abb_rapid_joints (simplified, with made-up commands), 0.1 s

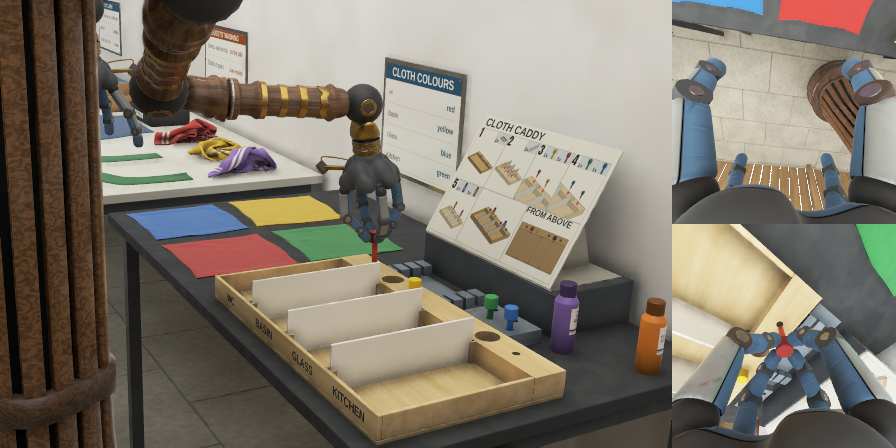R joints -59 63 96 96 -60 -78 -4, 703 -176 950, 14 -7 -99, 79 -59 15, 20, tips 0 -19 178, 20 -1 178, 1 20 178, -19 1 178. L joints 89 69 -92 131 73 -102 156, 465 426 1109, 0 0 -100, 42 -91 0, 195, tips 0 110 179, 110 0 179, 0 -110 179, -110 0 179. Torso joints 503. Base. Camera -902 -1104 1521, 81 52 -29, 55 -84 3
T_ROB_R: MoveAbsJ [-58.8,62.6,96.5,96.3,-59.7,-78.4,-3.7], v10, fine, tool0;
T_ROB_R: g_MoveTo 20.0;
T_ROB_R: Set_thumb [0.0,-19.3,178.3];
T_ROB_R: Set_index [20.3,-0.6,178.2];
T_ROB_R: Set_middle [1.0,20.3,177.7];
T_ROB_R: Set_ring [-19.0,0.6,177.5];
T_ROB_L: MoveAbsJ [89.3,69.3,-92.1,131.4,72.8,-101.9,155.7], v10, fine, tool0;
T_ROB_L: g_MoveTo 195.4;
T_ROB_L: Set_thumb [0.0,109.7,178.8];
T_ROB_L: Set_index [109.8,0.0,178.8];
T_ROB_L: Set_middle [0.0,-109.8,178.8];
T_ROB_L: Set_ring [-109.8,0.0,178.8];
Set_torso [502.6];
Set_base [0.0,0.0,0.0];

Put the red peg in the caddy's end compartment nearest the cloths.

T_ROB_R: MoveAbsJ [-58.3,62.5,96.5,95.3,-60.1,-78.6,-3.3], v40, fine, tool0;
T_ROB_R: g_MoveTo 5.2;
T_ROB_R: Set_thumb [1.0,-5.3,170.3];
T_ROB_R: Set_index [-0.2,-0.3,166.7];
T_ROB_R: Set_middle [1.5,0.5,166.0];
T_ROB_R: Set_ring [-0.3,0.4,165.9];
Set_base [0.0,-0.1,0.0];
